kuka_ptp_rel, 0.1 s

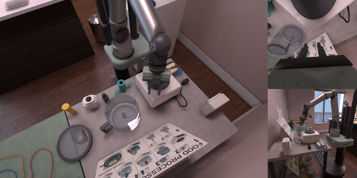R joints -5 7 -6 114 -17 43 48, 517 -50 202, 30 -22 -93, 61 80 1, 34. Torso joints 415. Base. Camera 734 -239 747, -45 18 -87, 48 88 -6

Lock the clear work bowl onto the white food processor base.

PTP_REL {A1 1.23, A2 0.45, A3 -1.05, A4 0.84, A5 -0.94, A6 -2.85, A7 -1.06}
